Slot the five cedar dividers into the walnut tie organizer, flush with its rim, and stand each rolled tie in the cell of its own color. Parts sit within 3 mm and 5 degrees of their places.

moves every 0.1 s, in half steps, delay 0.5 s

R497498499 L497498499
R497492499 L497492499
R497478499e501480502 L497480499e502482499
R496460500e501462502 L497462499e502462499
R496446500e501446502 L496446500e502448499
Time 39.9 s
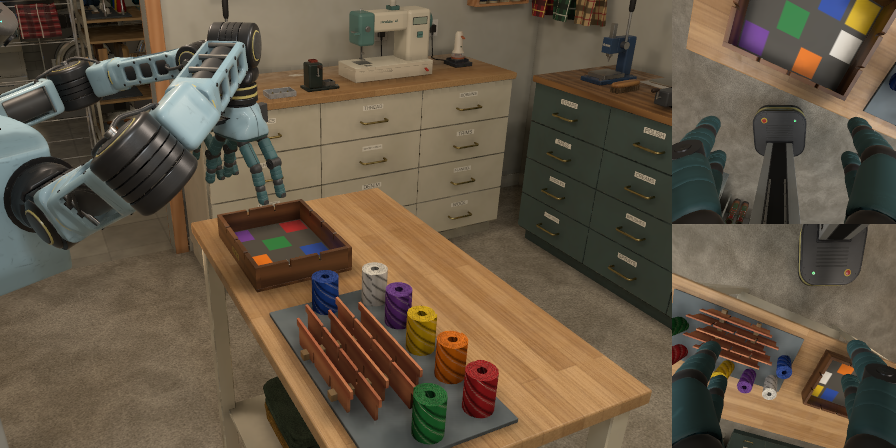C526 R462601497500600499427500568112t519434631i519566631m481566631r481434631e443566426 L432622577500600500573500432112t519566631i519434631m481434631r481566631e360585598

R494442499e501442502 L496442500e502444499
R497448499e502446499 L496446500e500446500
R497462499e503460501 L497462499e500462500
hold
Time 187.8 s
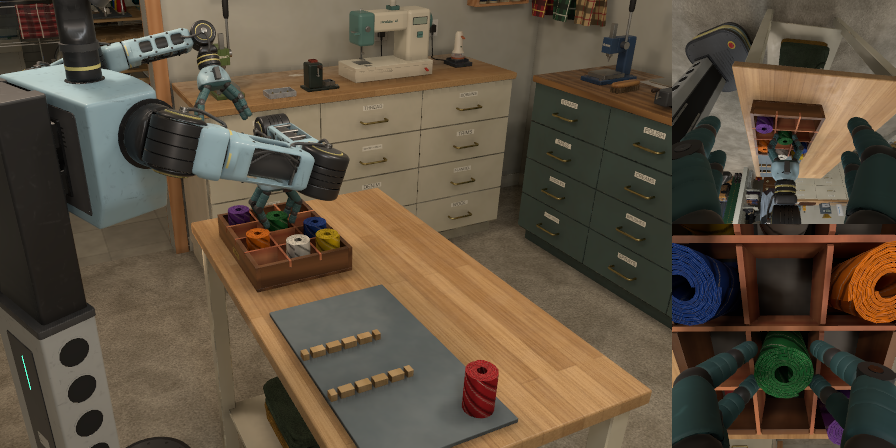C526 R465668604500600500409500459051t518466631i519533631m481534631r481467631e492610533 L426624669524588458587500549112t519566631i519434631m481434631r481566631e348586653

R520428464
R542428428
R568446394
R582470368
R590490354
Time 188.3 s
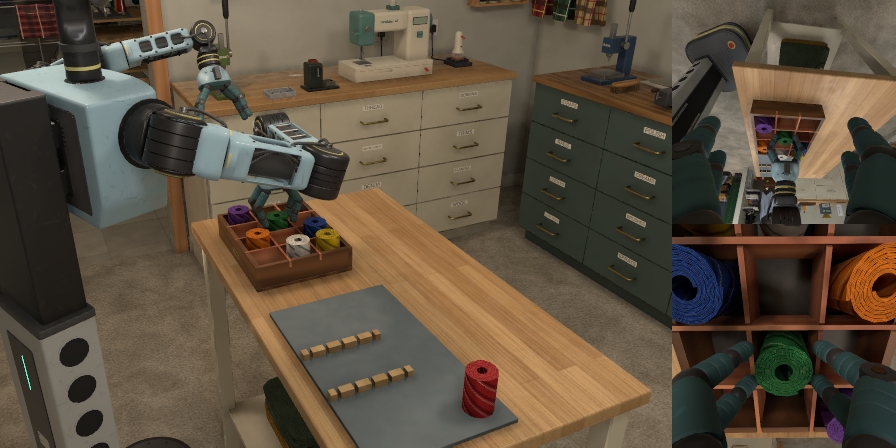C526 R465664604500600500409500459053t518465631i519535631m481535631r481465631e492609533 L426624669524588458587500549112t519566631i519434631m481434631r481566631e348586653

R591498348
R591500348497500499500
R591500348
R592500350
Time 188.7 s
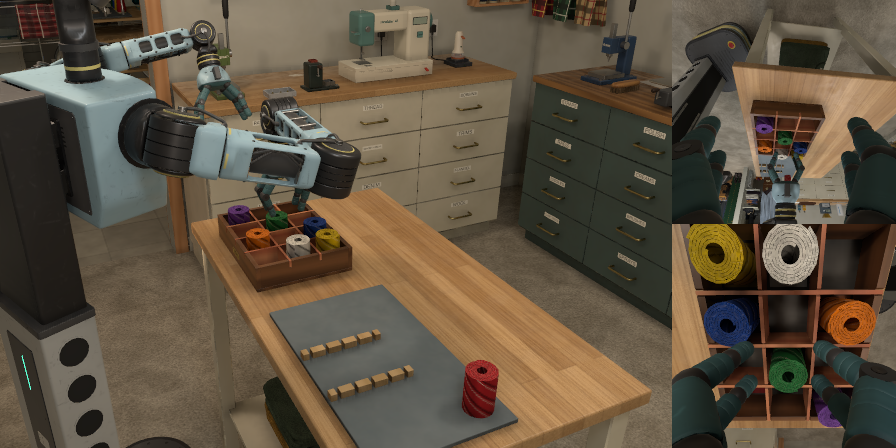C526 R474655590500600501409500459053t518465631i519535631m481535631r481465631e499604517 L426624669524588458587500549112t519566631i519434631m481434631r481566631e348586653

R592500350
R592500350
R590500349
R591498351
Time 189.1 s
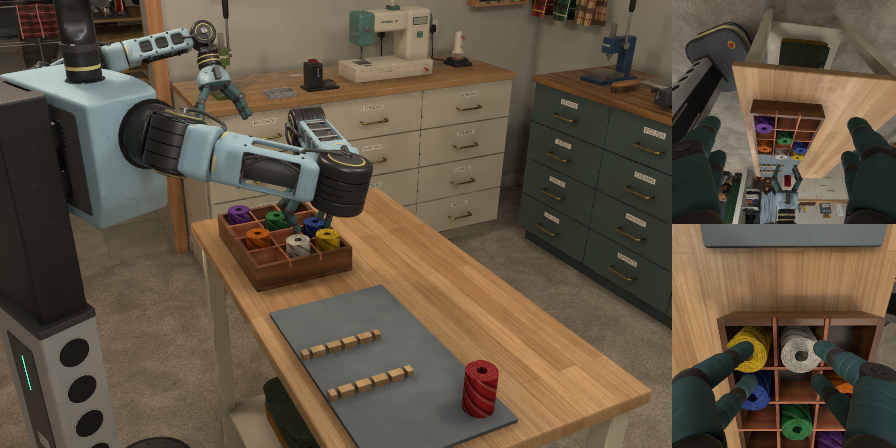C526 R489654565500600501409500459053t518465631i519535631m481535631r481465631e500599489 L427624669524588458587500549112t519566631i519434631m481434631r481566631e348586653

R591498351
R591498351e436456432
R591498351e443466446
R589498352e455476462
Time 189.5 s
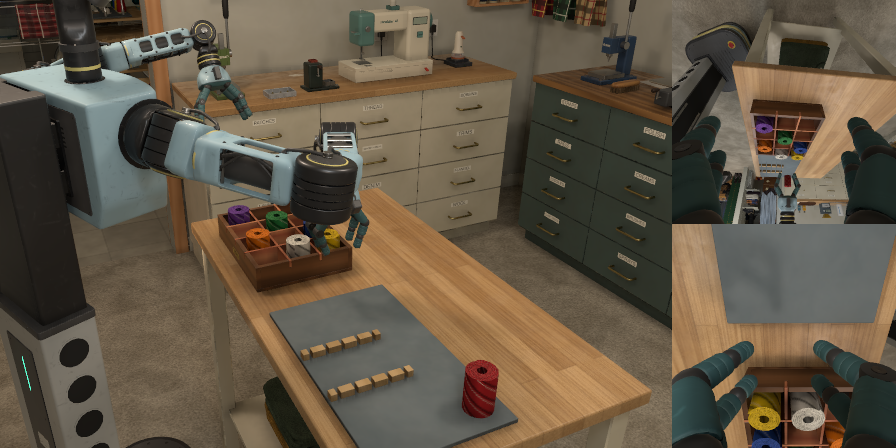C526 R505654541499600500409499459053t518465631i519535631m481535631r481465631e491590466 L427624669524588458587500549112t519566631i519434631m481434631r481566631e348586653

R589498352e463480471
R589500352e478490483
R591500351498502497500e486498490
R591500351
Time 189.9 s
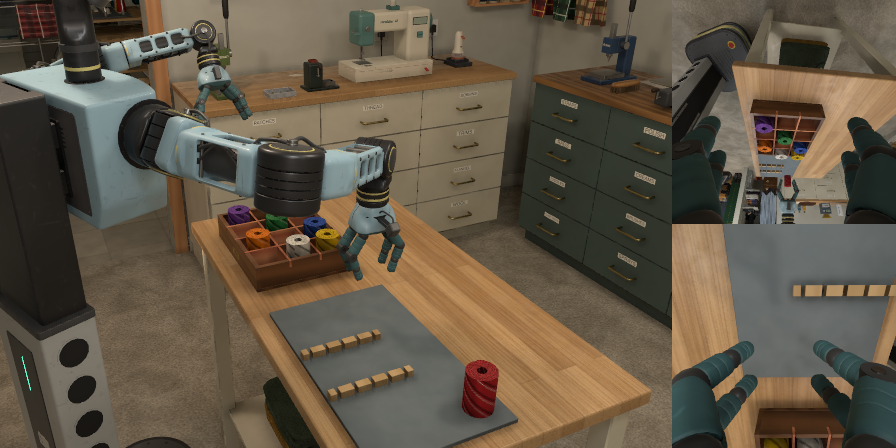C526 R520654516499600500409499459053t518465631i519535631m481535631r481465631e480581453 L427624669524588458587500549112t519566631i519434631m481434631r481566631e348587653

R590498354
R586498359
R581500366
R567504389
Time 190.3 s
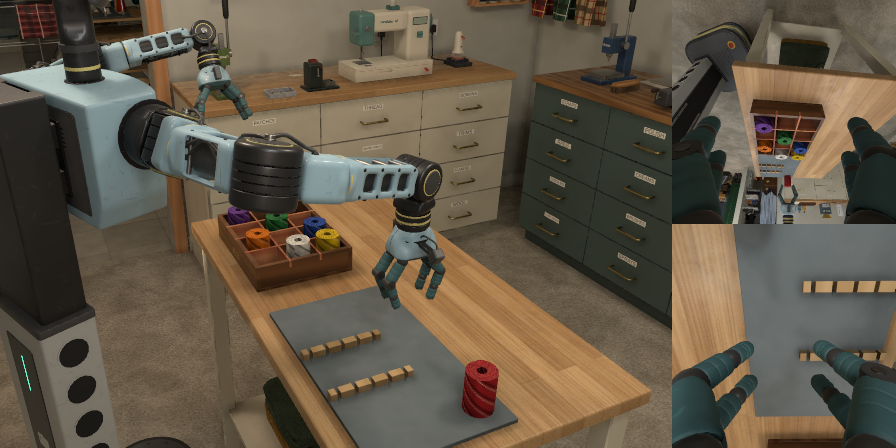C526 R535654491499600501409499460053t518465631i519535631m481535631r481465631e475579449 L427624669524588458587500549112t519566631i519434631m481434631r481566631e348586653

R549506417
R528504454
hold
hold
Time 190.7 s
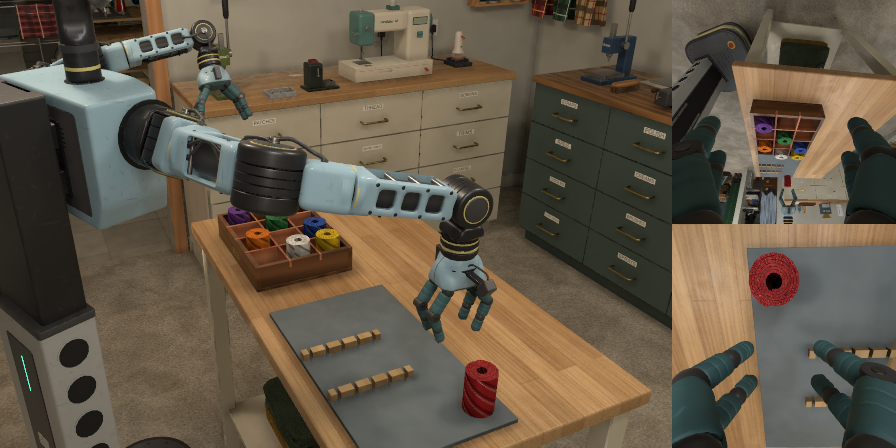C526 R550654467500600501408500460053t518465631i519535631m481535631r481465631e478581451 L427624669524588458587500549112t519566631i519434631m481434631r481566631e348586653

hold
hold
hold
R497498499
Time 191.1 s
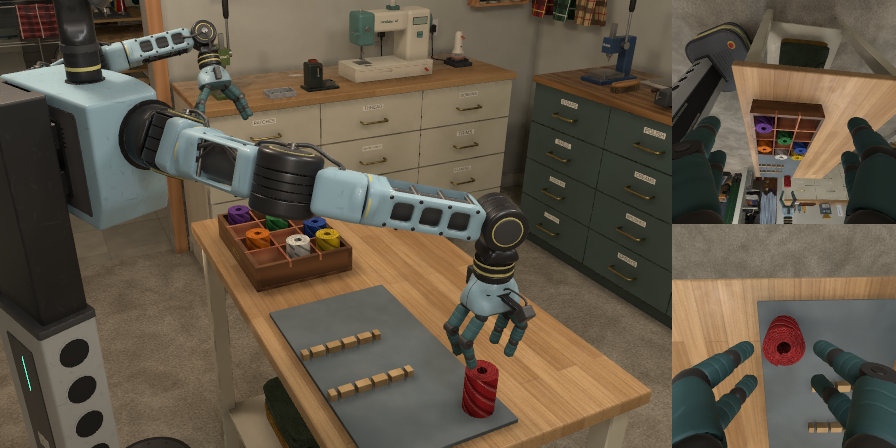C526 R557655456500600500408500460053t518465631i519535631m481535631r481465631e482583455 L427624669524588458587500549112t519566631i519434631m481434631r481566631e348586653

hold
R496498500
hold
hold
hold
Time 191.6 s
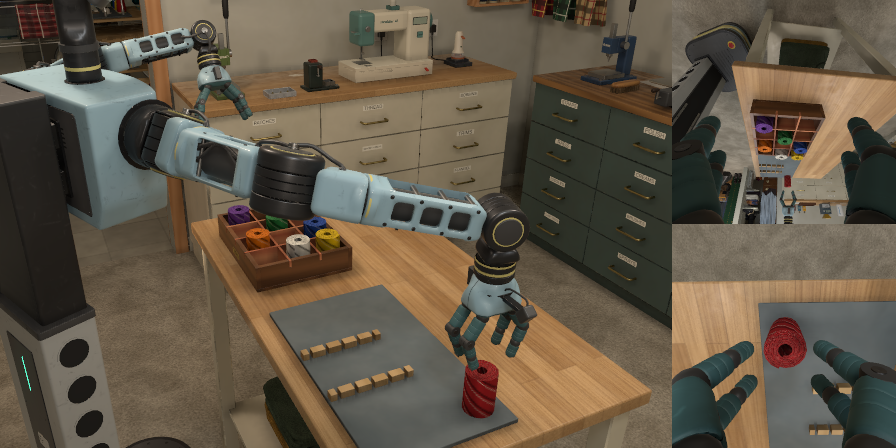C526 R557655456500600500408500460053t518465631i519535631m481535631r481465631e482583455 L427624669524588458587500549112t519566631i519434631m481434631r481566631e348586653

R496514500500498500500t500498500i500502500m500502500r500498500
R496530500
R494546499
R497550499
R497546499
R497538499500500500500
hold
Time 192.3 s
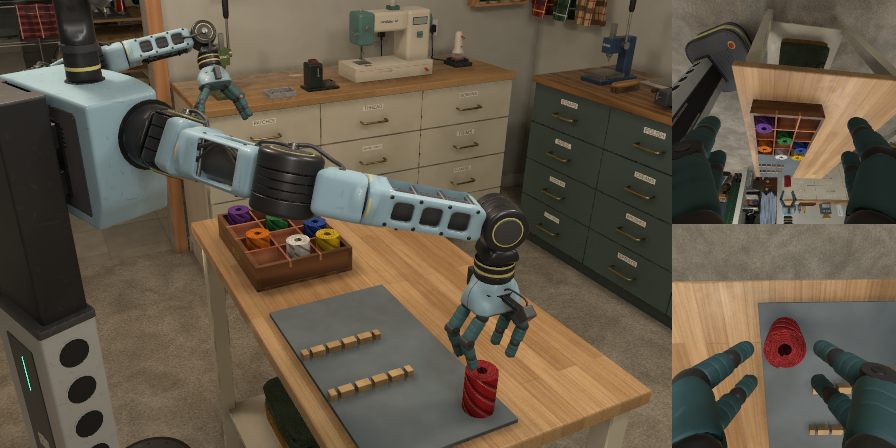C526 R557656456500600500409500460054t518464631i519535631m481535631r481465631e482584455 L427624669524588458587500549112t519566631i519434631m481434631r481566631e348586653

R496510500
hold
hold
hold
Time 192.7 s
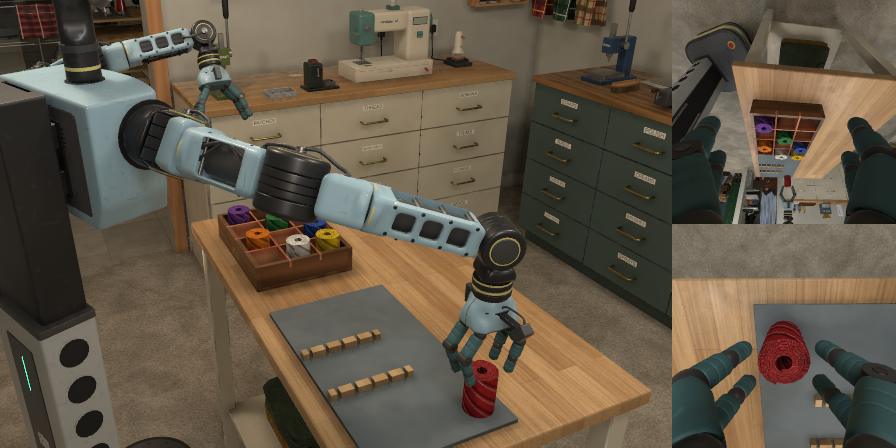C526 R557664456500600500409500459057t518463631i519536631m481536631r481464631e484585457 L427624669524588458587500549112t519566631i519434631m481434631r481566631e348586653

Rt500505500i500495500m500495500r500505500
hold
Rt500505500i500495500m500495500r500505500
Rt500505500i500495500m500495500r500505500
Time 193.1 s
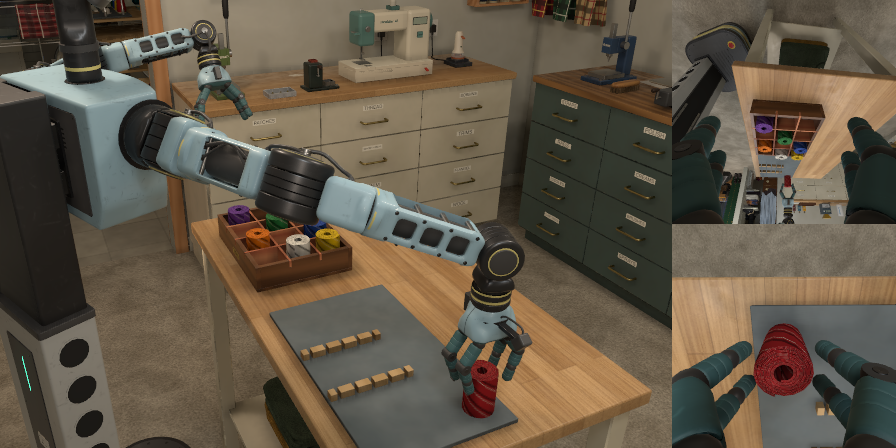C526 R556667456500600500409500459057t518463631i519536631m481536631r481464631e484586457 L427624669524588458587500549112t519566631i519434631m481434631r481566631e348586653

Rt500505500i500495500m500495500r500505500
Rt500505500i500495500m500495500r500505500
Rt500499500i500495500m500500501r500506500
Rt500502499i500497499m500497499r500503499
Rt500506499i500491498m500490498r500509498
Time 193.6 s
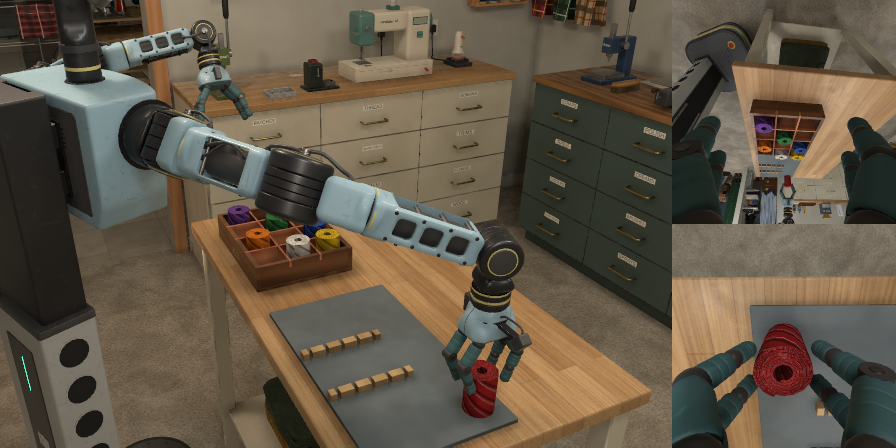C526 R556667456500600500409500459047t518468631i519532631m481532631r481468631e484586457 L427624669524588458587500549112t519566631i519434631m481434631r481566631e348586653

Rt500511498i500485496m500484496r500515496
R497494499t500512497i500482495m500482495r500517495
R497480499
R498462501
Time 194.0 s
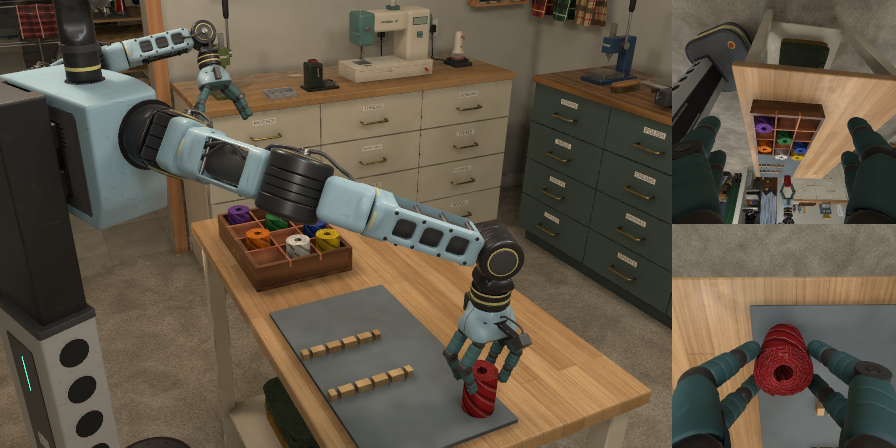C526 R556667456500600500409500459042t518470631i519529632m481530632r481472632e484586457 L427624669524588458587500549112t519566631i519434631m481434631r481566631e348586653

R498438501t500510498
R498422501
R497422499
R497434499
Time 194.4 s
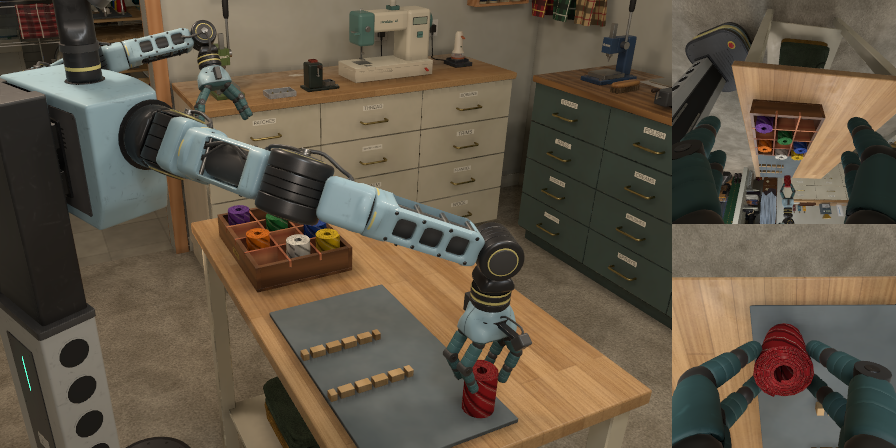C526 R556666456500600500409500459039t519473630i519528631m481528631r481474631e484586457 L427624669524588458587500549112t519566631i519434631m481434631r481566631e348586653

R497458499
hold
hold
hold
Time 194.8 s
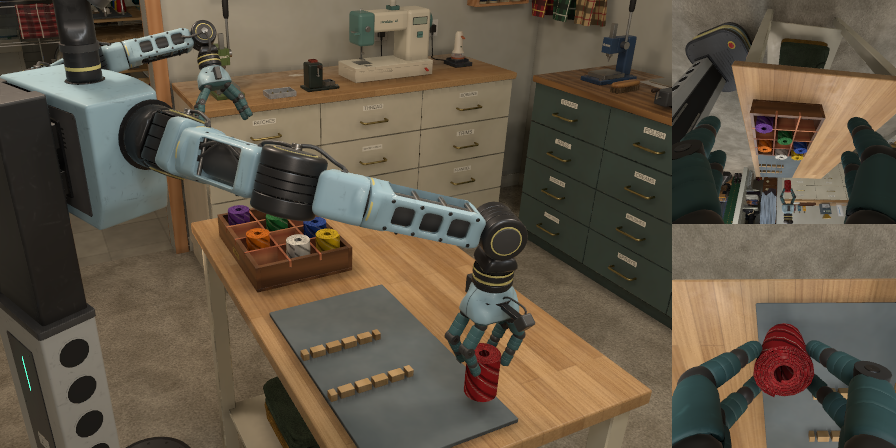C526 R556655456500600500409500459039t519473631i519528631m481528631r481474631e482583454 L427624669524588458587500549112t519566631i519434631m481434631r481566631e348586653

hold
hold
hold
R496498500
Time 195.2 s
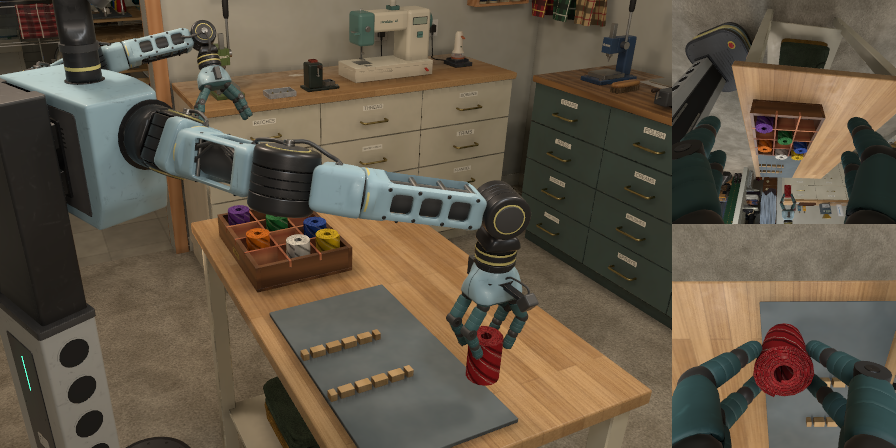C526 R557650456500600500409500459039t519473631i519528631m481528631r481474631e481582454 L427624669524588458587500549112t519566631i519434631m481434631r481566631e348586653

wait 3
R492476510
R484456524e488494489
R467448561e476490480
R449456598e475492478
R434474631e477492482
R426486648
R423496655
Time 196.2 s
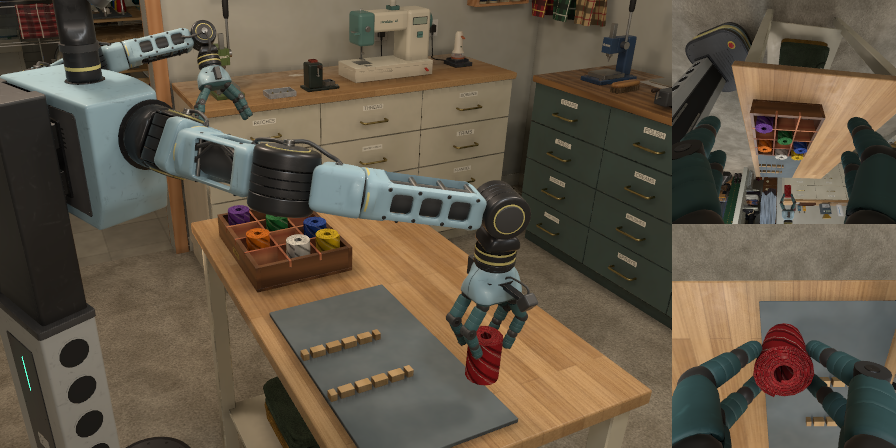C526 R556649457500600500409500459039t519473631i519528631m481528631r481474631e480581453 L427624669524588458587500549112t519566631i519434631m481434631r481566631e348586653

R421498656
R418500655
R418498655
R419500657
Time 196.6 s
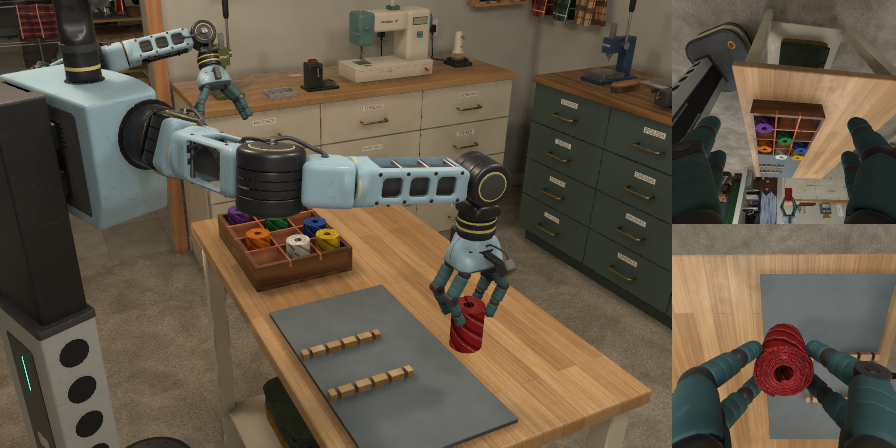C526 R548642473500600499409500459039t519473631i519528631m481528631r481474631e476580450 L427624669524588458587500549112t519566631i519434631m481434631r481566631e348586653

R419498657
R420500659
R419500657
R421500656
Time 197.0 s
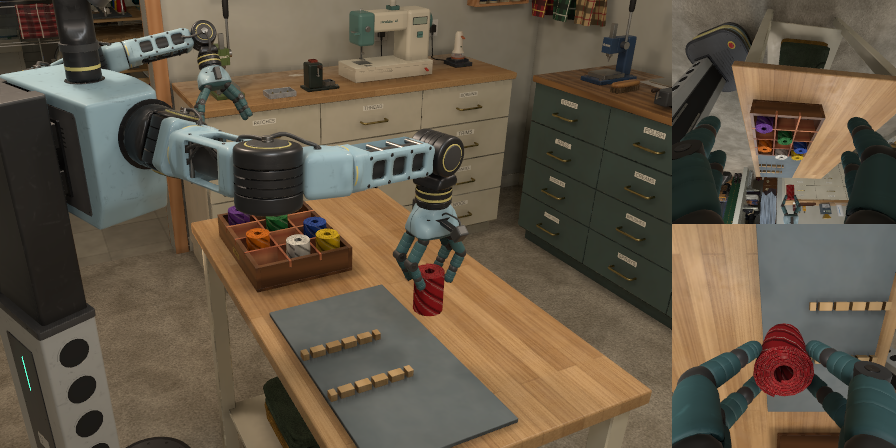C526 R536642499501600499409500459039t519473631i519528631m481528631r481474631e478580451 L427624669524588458587500549112t519566631i519434631m481434631r481566631e348586653

R421498656
R420498654e562542622
R420498654e554540634
R421498653e543534643
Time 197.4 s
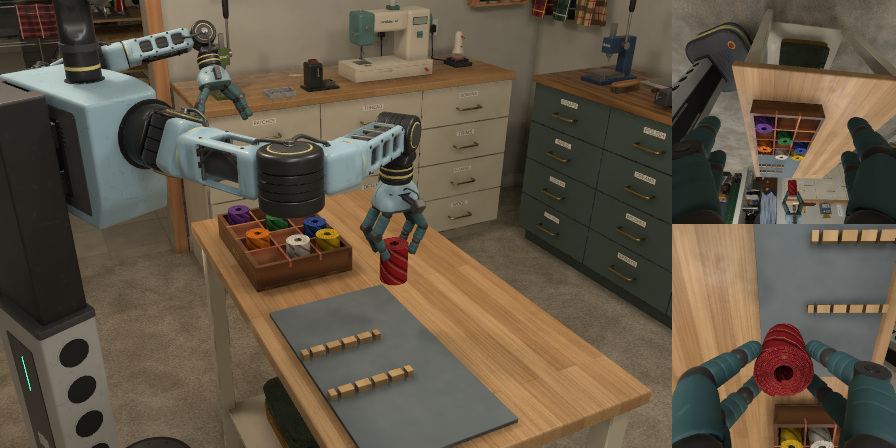C526 R524642525501600499409500459039t519473631i519528631m481528631r481474631e487585461 L427624669524588458587500549112t519566631i519434631m481434631r481566631e348586653

R421498653
R421500653
R421500653
R421500653
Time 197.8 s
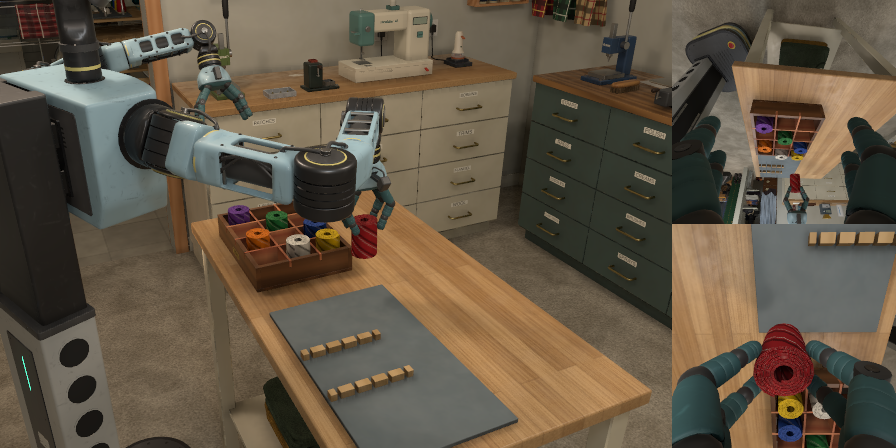C526 R511643551500600499409500459039t519473631i519528631m481528631r481474631e498593480 L427624669524588458587500549112t519566631i519434631m481434631r481566631e348586653

R421498653
R421498653
R421500653
R426504648
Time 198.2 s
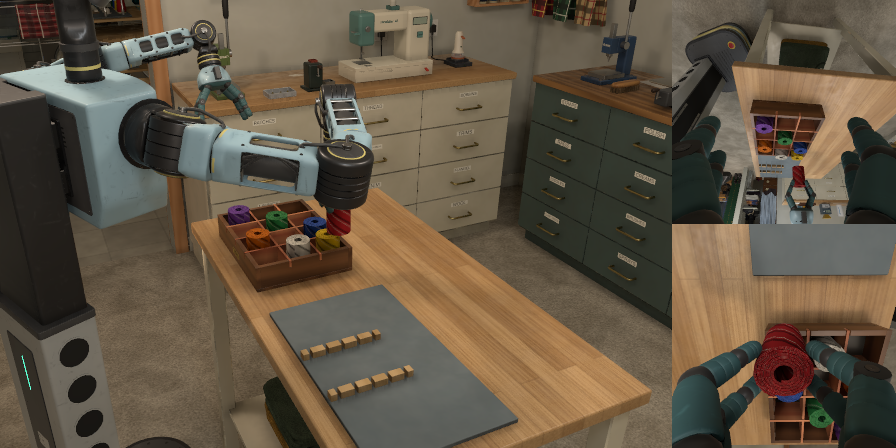C526 R499643577500600499409499459039t519473631i519528631m481528631r481474631e502598505 L427624669524588458587500549112t519566631i519434631m481434631r481566631e348586653

R431510638
R446522605
R464532570
R484528534
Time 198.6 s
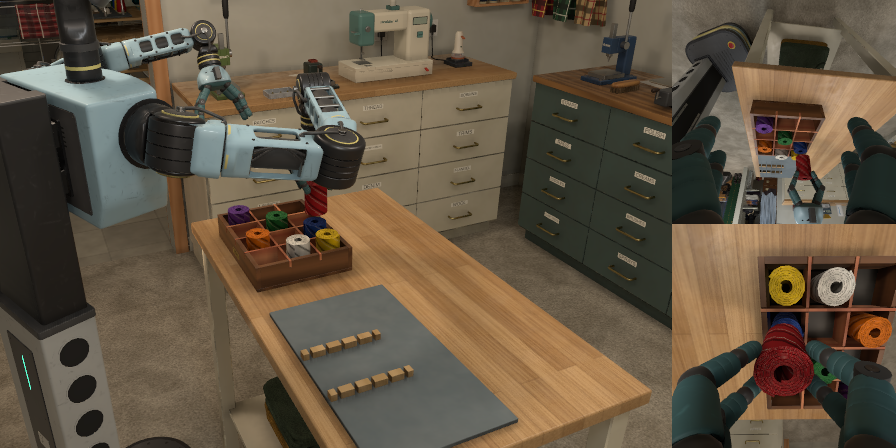C526 R486643603500600498409499459039t519473631i519528631m481528631r481474631e495599532 L427624669524588458587500549112t519566631i519434631m481434631r481566631e348586653

hold
Ri501483496m501483496r501515496
Ri501483496m501483496r501515496
R501500497i501483496m501483496r501515496
